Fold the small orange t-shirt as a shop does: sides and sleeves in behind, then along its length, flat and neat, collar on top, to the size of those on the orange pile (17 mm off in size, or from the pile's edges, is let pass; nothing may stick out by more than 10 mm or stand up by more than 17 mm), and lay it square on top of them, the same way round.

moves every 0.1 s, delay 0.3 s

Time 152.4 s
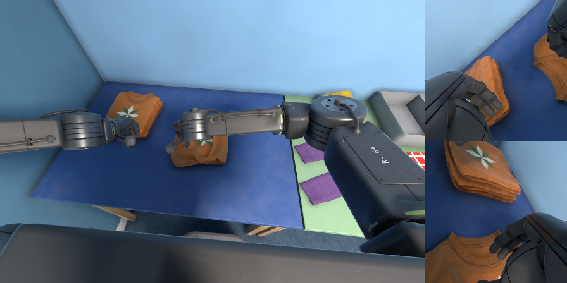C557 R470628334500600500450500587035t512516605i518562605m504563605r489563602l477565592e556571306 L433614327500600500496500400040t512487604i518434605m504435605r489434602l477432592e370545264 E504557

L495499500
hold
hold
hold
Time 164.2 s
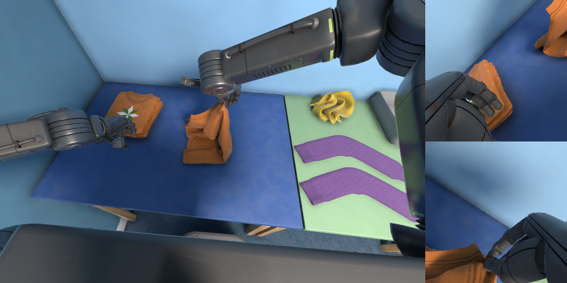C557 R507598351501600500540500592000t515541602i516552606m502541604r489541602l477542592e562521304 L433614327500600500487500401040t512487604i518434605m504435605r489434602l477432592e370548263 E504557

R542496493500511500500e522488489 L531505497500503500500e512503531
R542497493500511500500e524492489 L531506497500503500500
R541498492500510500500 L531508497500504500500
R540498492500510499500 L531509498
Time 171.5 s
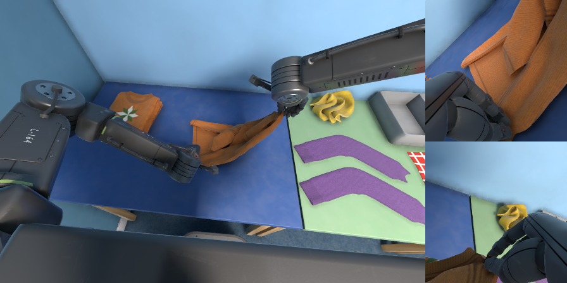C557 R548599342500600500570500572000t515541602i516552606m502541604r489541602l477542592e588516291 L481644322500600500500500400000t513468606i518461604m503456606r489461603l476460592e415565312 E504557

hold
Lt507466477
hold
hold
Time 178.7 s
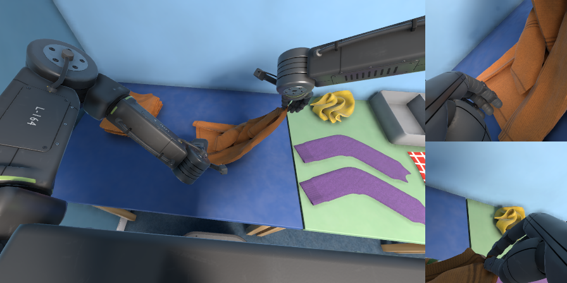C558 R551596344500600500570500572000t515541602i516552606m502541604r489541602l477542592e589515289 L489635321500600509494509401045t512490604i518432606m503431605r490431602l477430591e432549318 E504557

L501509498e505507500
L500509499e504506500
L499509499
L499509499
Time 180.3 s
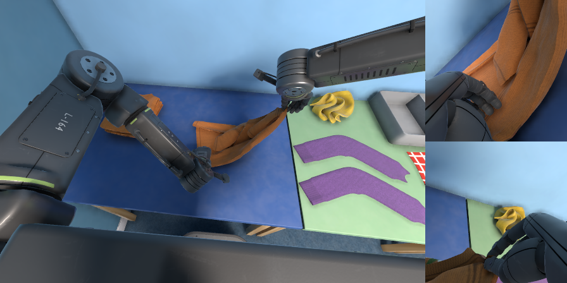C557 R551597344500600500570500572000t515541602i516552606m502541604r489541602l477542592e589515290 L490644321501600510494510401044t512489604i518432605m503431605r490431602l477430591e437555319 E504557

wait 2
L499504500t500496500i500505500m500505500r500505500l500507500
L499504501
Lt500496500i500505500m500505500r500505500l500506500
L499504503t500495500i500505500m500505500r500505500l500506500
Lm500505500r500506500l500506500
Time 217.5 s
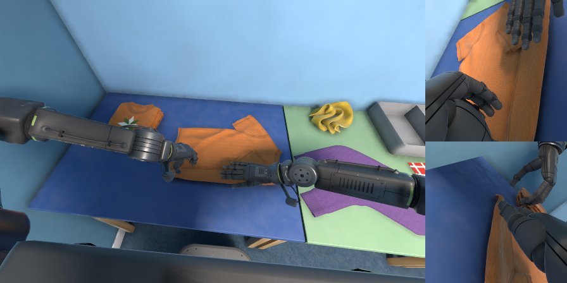C555 R520643309474596508406473522025t546587563i522620581m504628588r485622582l466603572e611575269 L471630317492599493423489438041t512487604i518434606m504434605r489434602l477432592e388550295 E505554

R465503499m500499500 L472508493500511500500e481506472
R466504499500501500500m500503496 L476509495500510500500e486505478
R468504499500501500500 L480509496500508500500e490504483
R470504499 L484510498500507500500e493504488
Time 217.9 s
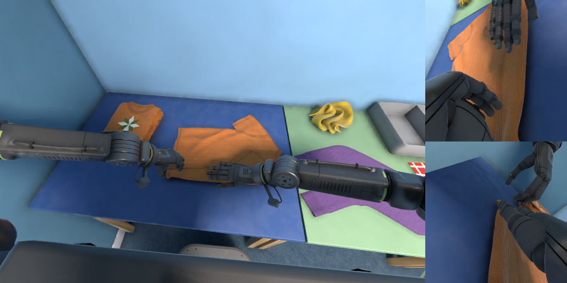C555 R508643308474596507406473523024t546587563i522620581m504626590r485622582l466603572e604582274 L460632315491599495415490448041t512487604i518434606m504434605r489434602l477432592e379552284 E505554

R472504500 L488512499500506500500e496505493
R474504500 L491515500500506500500e499508497
R476505500 L494516500
R478506500m500499500 L496514499
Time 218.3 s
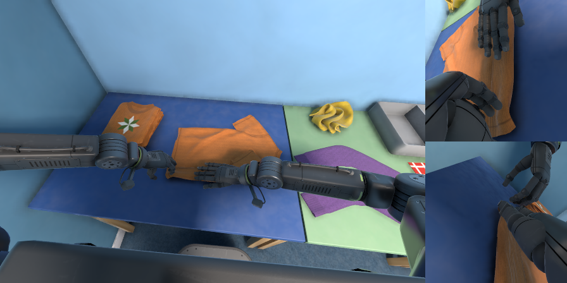C555 R499645308474596507407473524024t546587563i522620581m504626589r485622582l466603572e598588276 L454635314491599496411490456041t512487604i518434606m504434605r489434602l477432592e377554279 E505554

R480508500m500503496 L499511499
R482509500 L500508499
R486510499 L500507499
R491512499m500503496 L500507499
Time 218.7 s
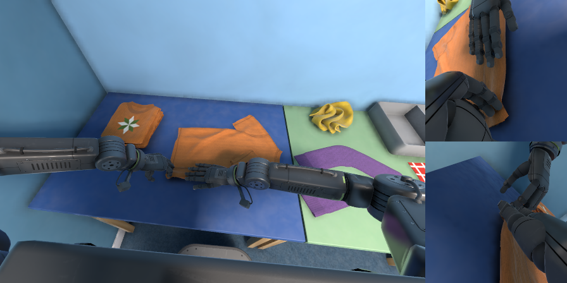C555 R491647309474596507407473524023t546587563i522620581m504625591r485622582l466603572e592593278 L451639314491600496409490460041t512487604i518434606m504434605r489434602l477432592e377556279 E505554

R495513499 L501506499
R498513499m500499500 L501506499
R499513499m500503497 L501506499
R500513499 L501507499
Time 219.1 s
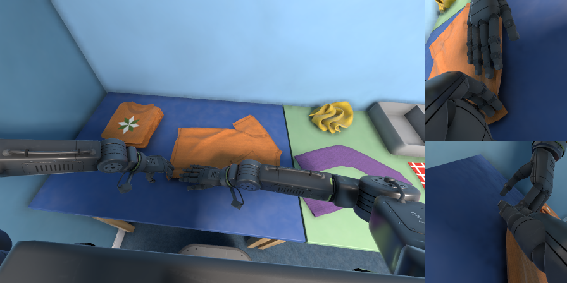C555 R487650309474596507407473524024t546587563i522620581m504626589r485622582l466603572e588596279 L451642314491599496409490460041t512487604i518434606m504434605r489434602l477432592e377557280 E505554

R500511499 L501506499
Rm500500499
Rm500500499
hold
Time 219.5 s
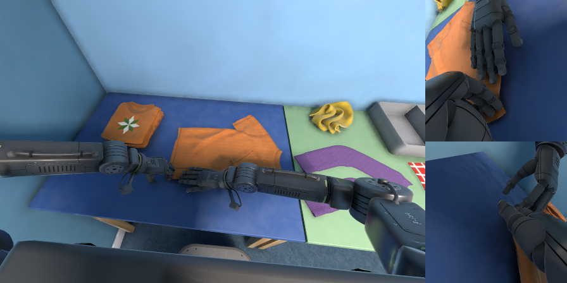C555 R486654309474596507407473524025t546587563i522620581m504628587r485622582l466603572e587597278 L451644314491600496409490460041t512487604i518434606m503434605r489434602l477432592e378558281 E505554

Rm500499500
Rm500500499 Lm500499501
hold
Rm500504494
Rm500501497
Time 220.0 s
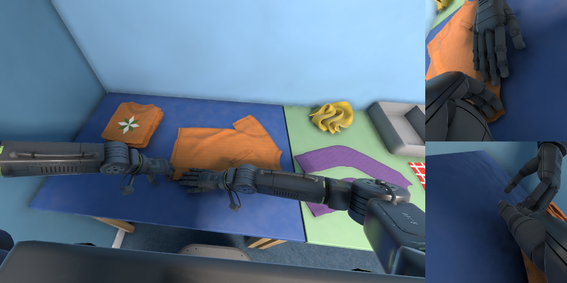C554 R486655309474596507407473524024t546587563i522620581m504627589r485622582l466603572e587598278 L452644314491600496409491460040t512487604i518434606m503435605r489434602l477432592e378558281 E505554

Rm500504492 Lm500498501
Rm500502495 L500502499
Rm500502495 L500503499
Rm500500501 Lm500498502
R504500499m500499503
R509500499
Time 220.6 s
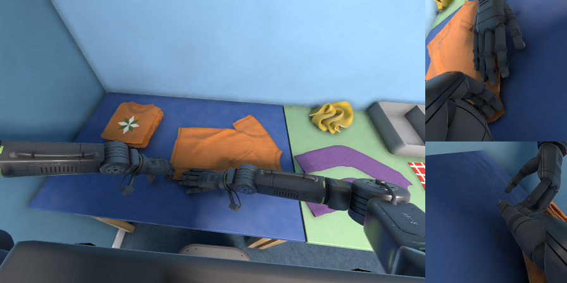C554 R486655309474596507407473524025t546587563i522620581m504629583r485622582l466603572e587598278 L452645314491600497409491460040t512487604i518434606m503435605r489434602l477432592e378558281 E505554

R514500498m500499501 L499503499
R517499498 Lm500497501
R520499498 Lm499496501
R522499498
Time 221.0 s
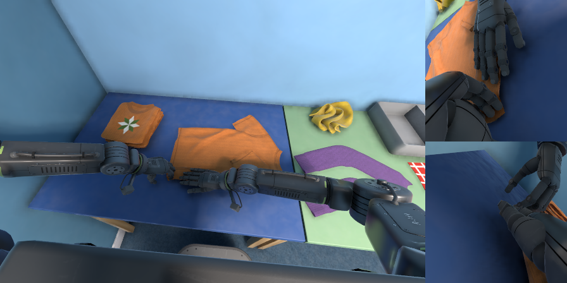C554 R488656309474596507407473524025t546587563i522620581m504629586r485622582l466603572e588597278 L452645314491600497409491460040t512487604i518434606m504436605r489434602l477432592e378558281 E505554

R523500498 Lm499496502
R524500497 Li500500499m500496502
R525500497 Lr501499499
R526499497r500500499
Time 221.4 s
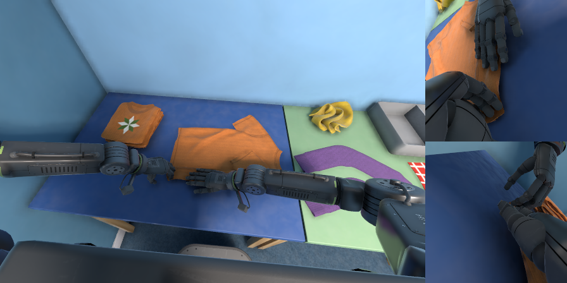C554 R494655308474596508407473524025t546587563i522620581m504629585r485622582l466603572e593594277 L452645314491600497409491460040t512487604i518434606m503435605r489434602l477432592e378558281 E505554

R528500497r500500499
R529499497 Lm500495502
R530500497r500499500 Li500500501r499500501
R530500496r500499500
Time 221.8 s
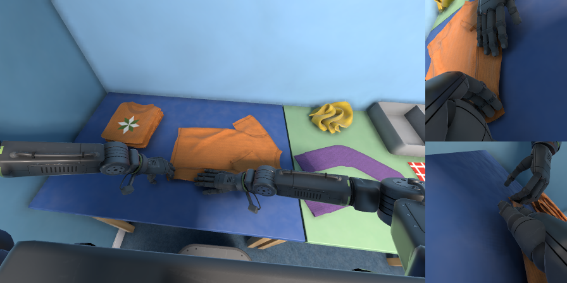C554 R502655308474596508407473524025t546587563i522620581m504629585r485621583l466603572e598589275 L452645315491600497409491460040t512487604i518435605m504435605r490434601l477432592e378558281 E505554

R531500496r500499500e514468506
R532500496499501500500r500503496e510462513 Lm499495503
R532500496r500504495e505454521
R534500497499502500500r500504494e501453523
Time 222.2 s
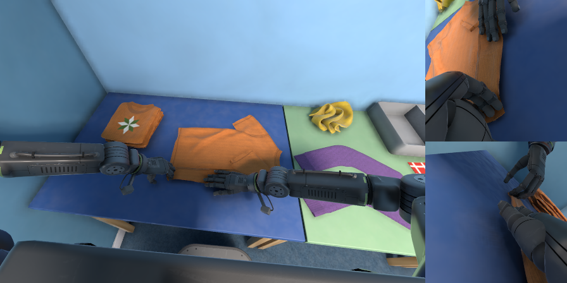C554 R511655307474596508407473524025t546587563i522620581m504629585r485619586l466603572e604582275 L451645315491600497409491460040t512487604i518435605m504435605r489434602l477432592e378558281 E505554

R535500497500502499500r500501498e500457519 Lm499494502
R536499496499502499500r500500499e503464510
R536500496500502499500r500499500
R536500496r499503496 Lm500493502
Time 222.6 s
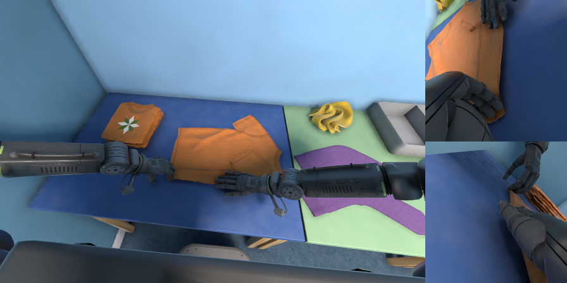C554 R521655306473596508407472525025t546587563i522620581m504629585r486620584l466603572e605569281 L452645315491600497409491460040t512487604i518435606m503435606r489434602l477432592e378558281 E505554

R536500496499502500500r499504495e509482494
R536500496499502500500r499504494e512487488
R535500497e516492481
R535500497500502499500r500499500e516495479
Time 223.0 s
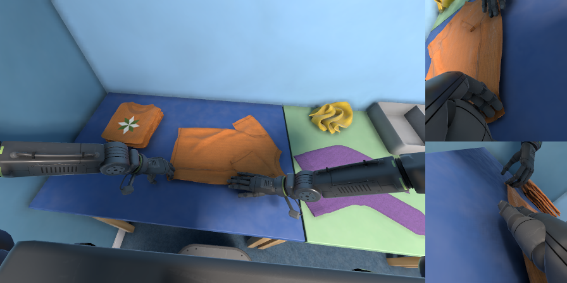C554 R532655305474596509408472527025t546587563i522620581m504629585r485620585l466603572e607561281 L451645315491600497409491460040t512487604i518435606m503435606r489434602l477432592e378558281 E505554

R536500498500502499500e517496476 Lm499493501
R536500499e516497476 Lm499492501
R536500499500502499500r500503495e515497476
R535501498m500500501r499504494e513497478
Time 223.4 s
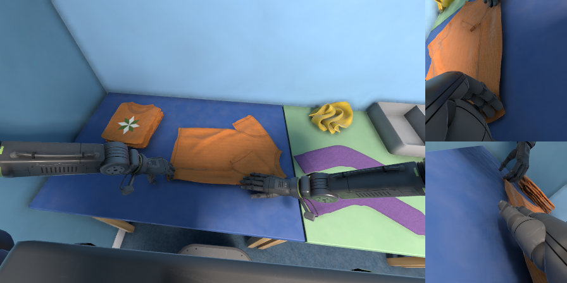C554 R543655304474596509408472529025t546587563i522620581m504629585r485619586l466603572e612559275 L451645315491600497409491460040t512487604i518435606m503435605r489434602l477432592e378558281 E505554

R535501498499502500500r499504494e511497480
R534500498499502500500r500500499e510499480
R534500498500502500500e509497482 Lm500492502
R533500498500502500500r500499500e509500480
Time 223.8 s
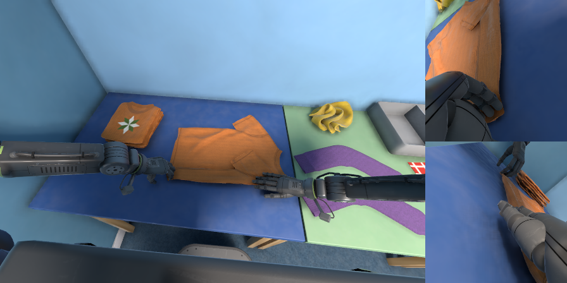C554 R554655303474596509409473531025t546587563i522620581m504630585r485620584l466603572e616558268 L451645315491600497409491460040t512487604i518435606m503435605r489434602l477432592e378558281 E505554

R533500498500502500500r500503495e508500481
R532500498500502500500r499504494e508502479
R532500497500502499500r499504494e507501481
R531500497500502499500r500500499e507500480
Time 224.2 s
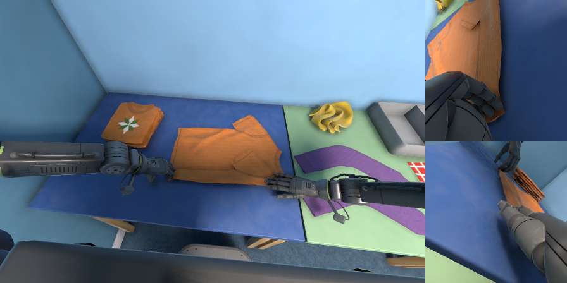C554 R564655303474596510410472532025t546587563i522620581m504629586r486618586l466603572e619557261 L451645315491600497409491460040t512487604i518435606m503434605r489434602l477432592e378558281 E505554

R530499496500503499500e506501481 Li500499499m500492503r501500500
R529498496500503500500r500499500e506502480
R525497497500503500500r499503496e505500482
R522496497500503500500e504501484
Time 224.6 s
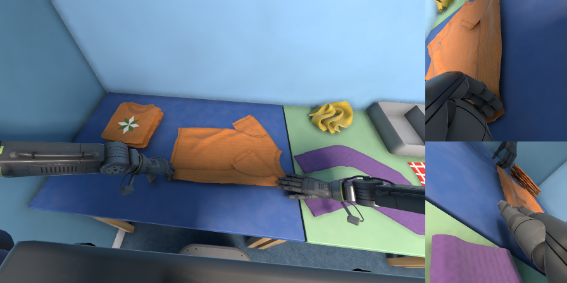C554 R574655302475596510410473534025t546587563i522620581m504629586r486618586l466603572e621557255 L451644315491600497409491460040t512487604i518434605m503435605r490434602l477432592e378558281 E505554

R518493498500503500500e504499483 Li500500501
R515489498500504500500e504498482 Lr499500500
R513485498500504500500r500503496e505495477
R510481498500504500500e505494476 Lm499491502
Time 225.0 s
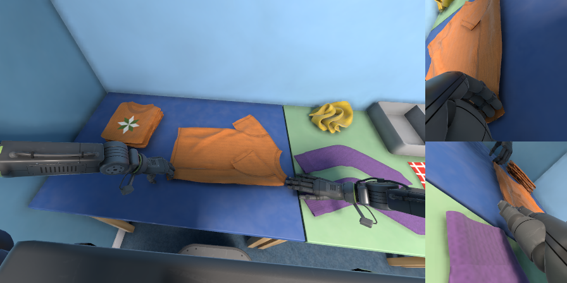C554 R581654301475596511411473537025t546587563i522620581m504629586r485619586l466603572e623558250 L451644315491600497409491460041t512487604i518434605m504435605r490434602l477432592e378558281 E505554

R508480498500504500500e504495476
R506481499e503495478
R504486499500503500500 Lr500499500
hold
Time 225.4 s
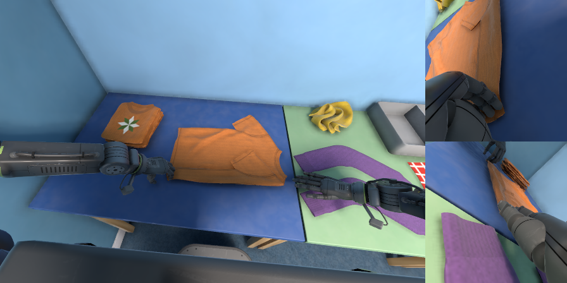C554 R585649301475596512413473541025t546587563i522620581m504629586r485619585l466603572e624556243 L451644315491600497409491460040t512487604i518434606m503435605r489434602l477432592e377558281 E505554

Lm500490502
R500498500500500500500r500499500
Rr500502497
Rr500503496
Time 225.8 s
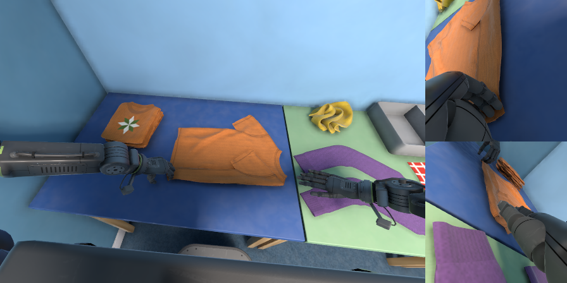C554 R586646301476596513414473543025t546587563i522620581m504629586r485619585l466603572e625556239 L451645315491600497409491460040t512487604i518434606m503435605r489434602l477432592e378558281 E505554

hold
hold
Re499502496
hold
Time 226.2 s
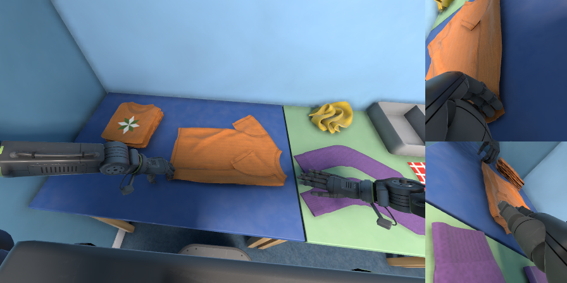C554 R586646301476596513414473543025t546587563i522620581m504629586r486619585l466603572e625556239 L451645315491600497409491460041t512487604i518434606m503435605r489434602l477432592e378558281 E505554

Re499505494
Rr500499500e499506493 Lr500500501
Rr500502497
Re499504495
Re499504495
